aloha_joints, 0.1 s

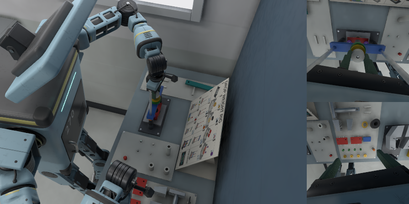R joints 83 62 -76 132 86 -95 68, 320 -260 254, 0 0 -100, 0 -100 0, 110. L joints 96 55 -102 118 83 -79 43, 379 254 192, 0 0 -100, -34 -94 0, 36. Torso joints 519. Base. Camera 432 -503 1182, -5 58 -81, 100 9 1
[1.671, 0.966, -1.778, 2.053, 1.455, -1.378, 0.753, 0.33, 1.446, 1.088, -1.328, 2.298, 1.500, -1.663, 1.194, 1.00, 0.519, 0.000, 0.000, 0.000]

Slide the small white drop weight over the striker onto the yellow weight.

[1.660, 0.964, -1.781, 2.050, 1.445, -1.370, 0.753, 0.24, 1.445, 1.088, -1.328, 2.298, 1.500, -1.663, 1.194, 1.00, 0.519, 0.000, 0.000, 0.000]
